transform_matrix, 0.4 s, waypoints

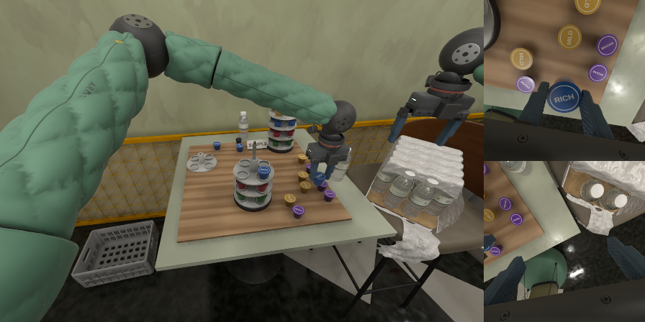R 670 -399 301, 0 0 -100, 0 -100 0, 110. L 669 -180 145, 0 0 -100, 25 -97 0, 41. Base. Camera 149 7 566, 80 12 -59, 14 -99 -1
right matrix: 1.000 0.000 -0.003 0.670 0.000 -1.000 0.000 -0.399 -0.003 0.000 -1.000 0.301; gripper: 0.110
left matrix: 0.968 0.251 0.003 0.669 0.251 -0.968 -0.003 -0.180 0.002 0.004 -1.000 0.145; gripper: 0.041
base: 0.000 0.000 0.000

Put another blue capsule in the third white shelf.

right matrix: 1.000 0.000 -0.001 0.669 0.000 -1.000 -0.001 -0.399 -0.001 0.001 -1.000 0.301
left matrix: 0.981 -0.193 0.001 0.709 -0.193 -0.981 -0.003 -0.082 0.001 0.003 -1.000 0.199; gripper: 0.038
